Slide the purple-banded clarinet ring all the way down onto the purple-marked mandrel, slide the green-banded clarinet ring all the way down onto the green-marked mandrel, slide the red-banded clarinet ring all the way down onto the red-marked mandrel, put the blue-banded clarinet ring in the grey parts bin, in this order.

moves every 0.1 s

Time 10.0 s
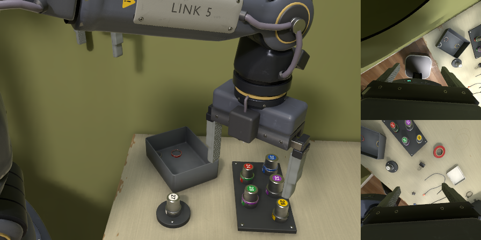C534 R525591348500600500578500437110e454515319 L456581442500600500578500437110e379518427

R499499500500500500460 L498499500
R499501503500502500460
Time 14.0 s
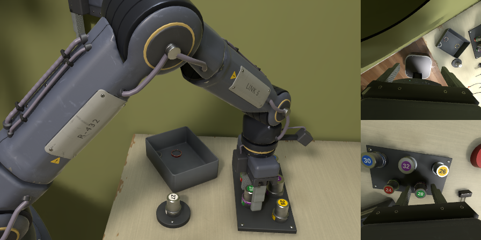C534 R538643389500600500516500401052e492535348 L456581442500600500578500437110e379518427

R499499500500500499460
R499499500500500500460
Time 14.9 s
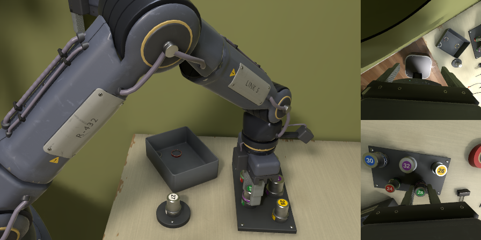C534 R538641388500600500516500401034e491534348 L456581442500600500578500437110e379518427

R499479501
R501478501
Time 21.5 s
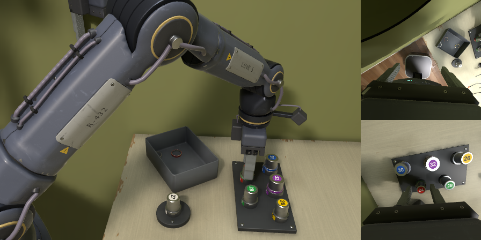C534 R539640407500600500485500401048e491539361 L456581442500600500578500437110e379518427

R499511499
hold
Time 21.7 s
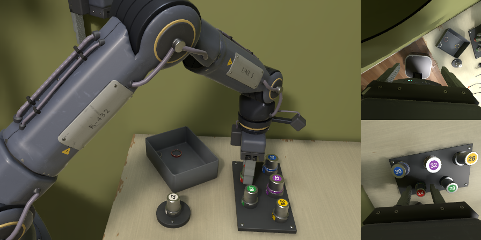C534 R539643407500600500485500401048e492540362 L456581442500600500578500437110e379518427

R499500500
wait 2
R499499500500500500460
R499499500500500500460
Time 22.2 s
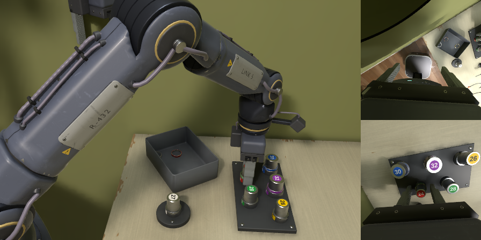C534 R539643407500600500485500401048e492540362 L456581442500600500578500437110e379518427

R499499500500500500460
hold
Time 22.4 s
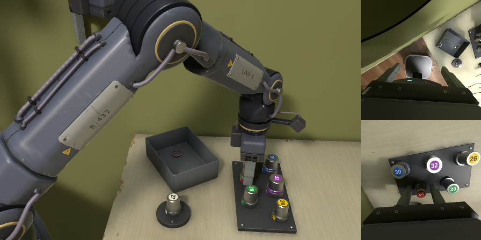C534 R539643407500600500485500401041e492540362 L456581442500600500578500437110e379518427

hold
R498499499500500500466
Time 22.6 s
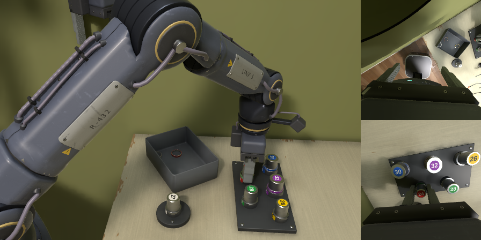C534 R539643407500600500485500401030e492540362 L456581442500600500578500437110e379518427

hold
R499499500
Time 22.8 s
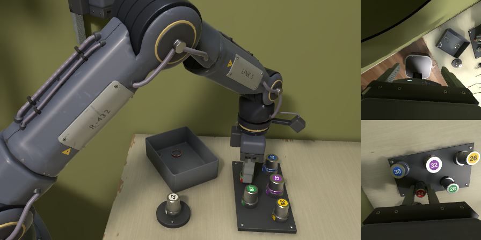C534 R539643407500600500485500401030e492540362 L456581442500600500578500437110e379518427

R499496500
R499491500
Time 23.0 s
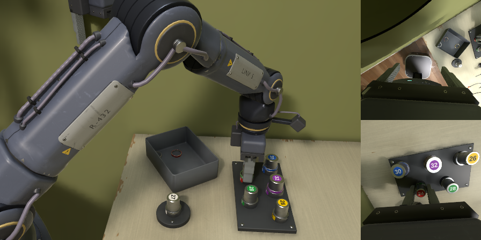C534 R539643407500600499485499401030e492540362 L456581442500600500578500437110e379518427

R499485500
R499481500
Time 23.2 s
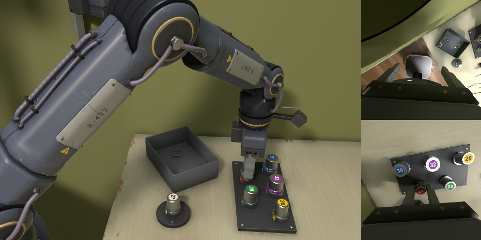C534 R539639407500600500485500401030e491539361 L456581442500600500578500437110e379518427

R499479499
R499477497
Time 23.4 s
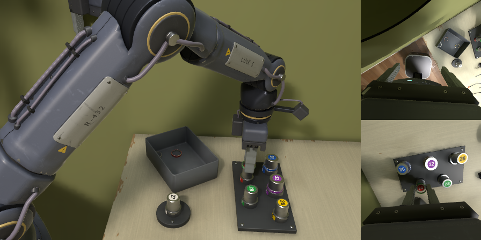C534 R539635406500600500485500401030e490537360 L456581442500600500578500437110e379518427

R498479490
R497484475
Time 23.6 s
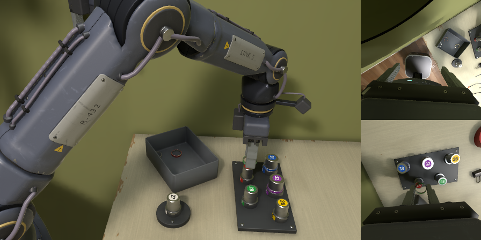C534 R539631404500600500485500401030e488535358 L456581442500600500578500437110e379518427

R496493463
R497502461
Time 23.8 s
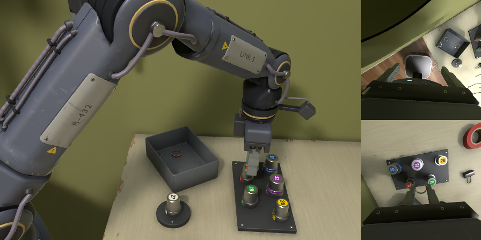C534 R538630395500600500485500401030e487532353 L456581442500600500578500437110e379518427

R498509469
R498512483
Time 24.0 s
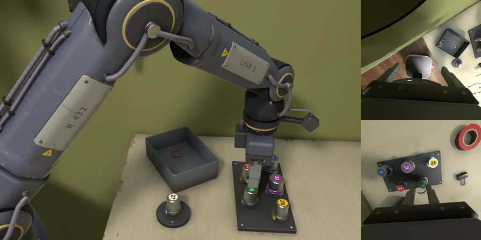C534 R538632390500600500485500401030e486530349 L456581442500600500578500437110e379518427

R498511493
hold
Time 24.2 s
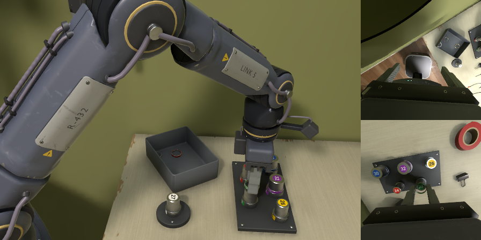C534 R538635389500600500485500401030e487531349 L456581442500600500578500437110e379518427

R499501499
hold
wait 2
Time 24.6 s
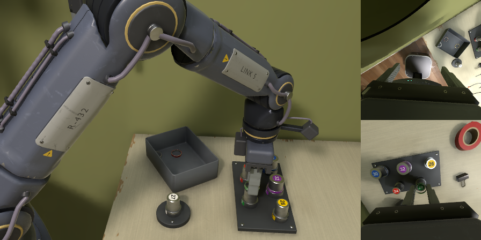C534 R538635389500600500485500401030e487531349 L456581442500600500578500437110e379518427

R499501500
R499503500
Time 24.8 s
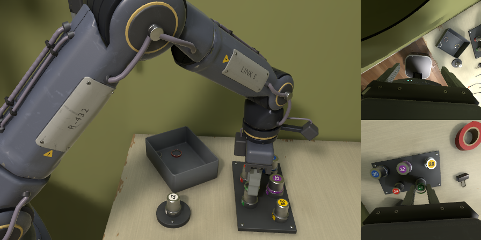C534 R538636389500600500485500401030e487531349 L456581442500600500578500437110e379518427

R499504500
R499504500
